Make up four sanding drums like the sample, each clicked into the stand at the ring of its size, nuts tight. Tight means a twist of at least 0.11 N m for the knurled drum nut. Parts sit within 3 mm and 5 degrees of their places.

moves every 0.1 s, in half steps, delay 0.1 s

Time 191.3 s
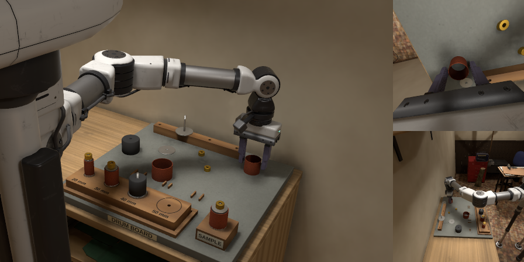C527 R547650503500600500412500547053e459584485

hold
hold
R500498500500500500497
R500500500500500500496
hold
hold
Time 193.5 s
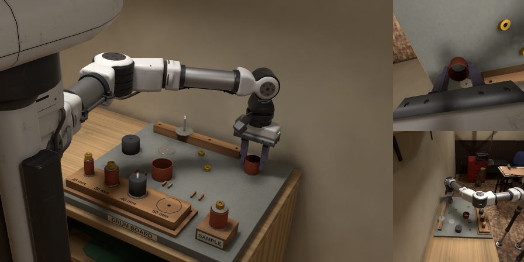C527 R547650503500600500412500547042e459585485

R500472500
R500450500
R497434499
R490430496
R479440487
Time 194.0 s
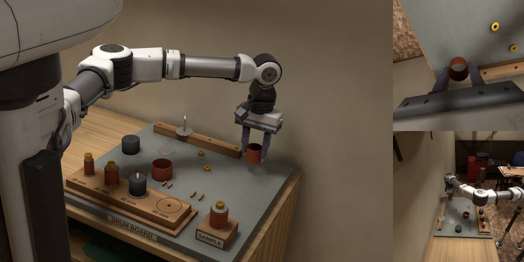C527 R546638503500600500412500547042e458579485

R462454477
R443466468
R426472458
R414480450
R407482444
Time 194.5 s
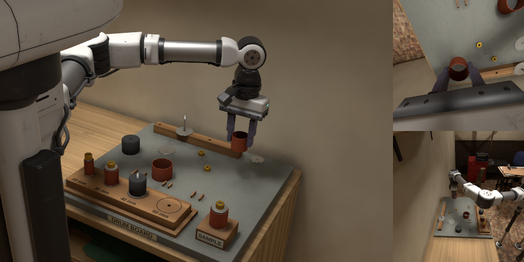C527 R531629494500600500412500547042e441573487

R404482443
R404482443
R404484443
R404484443e410496482
R405484445e410500477
